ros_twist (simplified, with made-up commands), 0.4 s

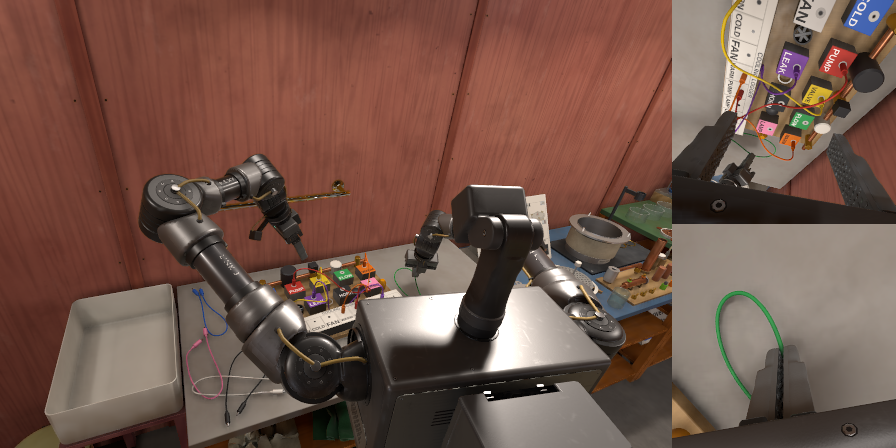R 710 -232 54, 34 -8 -94, -25 -97 -1, 2. L 559 240 306, 16 -37 -92, 92 39 1, 79. Camera -329 333 922, 84 -19 -51, -18 -98 7

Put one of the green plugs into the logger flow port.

right_twist: {linear: {x: -0.066, y: 0.014, z: 0.133}, angular: {x: 0.17, y: 0.25, z: -0.48}}
right_gripper: {position: 0.000}
left_twist: {linear: {x: -0.070, y: 0.044, z: 0.012}, angular: {x: -0.25, y: -0.11, z: 0.15}}
left_gripper: {position: 0.110}
